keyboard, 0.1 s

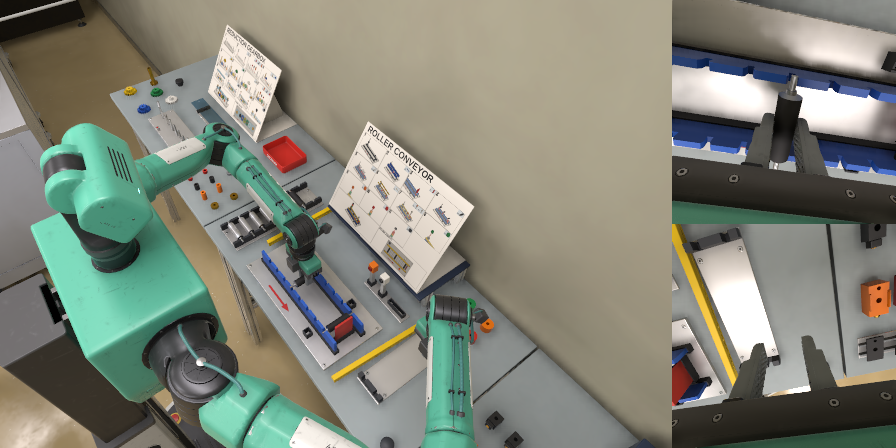R 208 1039 454, -1 100 -1, 53 -1 -85, 36. L -104 1137 747, 0 100 -1, 59 -1 -81, 21. Base. Camera 1217, -1 77 64, 100 1 0

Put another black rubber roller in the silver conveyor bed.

L> f5 x21
